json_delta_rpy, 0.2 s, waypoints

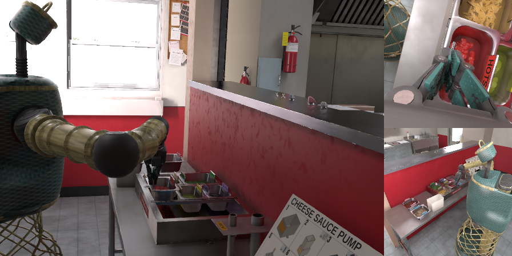R 479 -257 149, 12 39 -91, 97 -26 1, 4. Camera -185 -1732 630, 48 86 -17, 87 -48 4

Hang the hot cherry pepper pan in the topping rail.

{"arm": {"position": {"x": 1.2, "y": -0.5, "z": -16.3}, "rotation": {"roll": 0.0, "pitch": -0.2, "yaw": 0.0}, "grip": 0.00}}
